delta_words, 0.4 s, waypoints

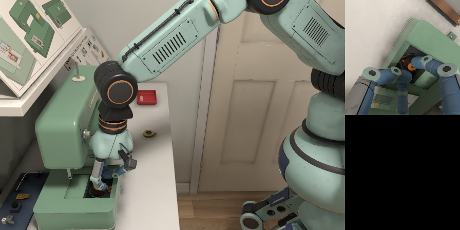R -131 480 487, -12 99 -1, -99 -12 -8, 21, tips 0 7 131, 21 12 147, -21 12 146. Base. Camera 576, 2 52 86, 100 -5 0

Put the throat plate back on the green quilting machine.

R right 26 up 13 away 16 tipnear 11 cw 16 tipleft 10 open 3t500473515i497498500m503498500 B500500500
